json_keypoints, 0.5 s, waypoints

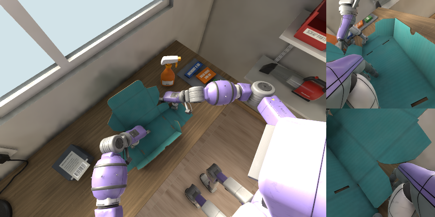R 609 -62 808, 8 12 -99, 88 45 13, 31, tips 16 15 107, 16 79 107, 6 43 74, -10 40 66. L 548 167 813, 1 0 -100, -10 100 0, 69, tips 16 10 122, 15 -104 124, 6 -44 74, -10 -40 66. Base. Camera 359 191 1577, 30 -27 -92, -64 -77 1
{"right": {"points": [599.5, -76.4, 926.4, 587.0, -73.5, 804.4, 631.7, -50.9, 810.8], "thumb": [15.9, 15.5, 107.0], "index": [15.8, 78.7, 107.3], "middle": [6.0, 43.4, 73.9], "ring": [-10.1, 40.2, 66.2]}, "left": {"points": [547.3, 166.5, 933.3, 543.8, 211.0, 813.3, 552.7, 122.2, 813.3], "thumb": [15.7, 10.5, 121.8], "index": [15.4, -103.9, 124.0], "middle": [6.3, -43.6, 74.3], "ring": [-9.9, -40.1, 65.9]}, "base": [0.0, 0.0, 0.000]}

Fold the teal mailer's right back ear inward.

{"right": {"points": [578.9, -80.2, 945.7, 547.1, -77.5, 827.3, 583.3, -42.5, 829.1], "thumb": [15.9, 15.2, 106.7], "index": [15.7, 78.1, 107.6], "middle": [6.0, 43.5, 75.0], "ring": [-10.0, 40.2, 65.7]}, "left": {"points": [545.8, 168.1, 922.3, 541.7, 207.1, 803.0, 549.3, 133.5, 801.6], "thumb": [19.1, 7.9, 122.6], "index": [16.2, -91.0, 127.7], "middle": [6.4, -43.0, 73.6], "ring": [-9.9, -39.8, 66.0]}}
